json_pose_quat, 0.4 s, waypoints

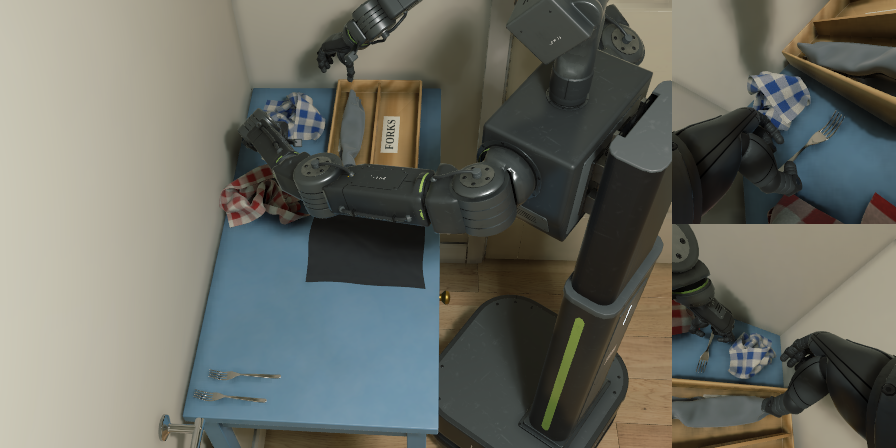R 600 -31 982, 0 0 -100, 100 9 0, 54, tips 13 6 105, 18 73 105, 3 73 105, -10 73 102, -23 75 92. L 665 113 805, 0 0 -100, -54 84 0, 17, tips 14 -18 91, 14 -58 92, 5 -37 63, -8 -34 56, -17 -33 50. Base. Camera -310 923 2154, 43 -42 -79, -77 -64 -8
{"right": {"position": [0.600, -0.031, 0.982], "rotation": [0.001, 0.675, 0.738, 0.001], "gripper": 0.054, "thumb": [0.013, 0.006, 0.105], "index": [0.018, 0.073, 0.105], "middle": [0.003, 0.073, 0.105], "ring": [-0.010, 0.073, 0.102], "little": [-0.023, 0.075, 0.092]}, "left": {"position": [0.665, 0.113, 0.805], "rotation": [0.002, 0.283, -0.959, 0.000], "gripper": 0.017, "thumb": [0.014, -0.018, 0.091], "index": [0.014, -0.058, 0.092], "middle": [0.005, -0.037, 0.063], "ring": [-0.008, -0.034, 0.056], "little": [-0.017, -0.033, 0.050]}, "base": [0.000, 0.000, 0.000]}

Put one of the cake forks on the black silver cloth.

{"right": {"position": [0.601, -0.031, 0.982], "rotation": [0.002, 0.675, 0.738, 0.001], "thumb": [0.013, 0.007, 0.105], "index": [0.018, 0.072, 0.105], "little": [-0.023, 0.074, 0.092]}, "left": {"position": [0.665, 0.112, 0.805], "gripper": 0.011, "thumb": [0.014, -0.022, 0.090], "index": [0.014, -0.055, 0.091], "middle": [0.005, -0.036, 0.062], "little": [-0.018, -0.033, 0.050]}}
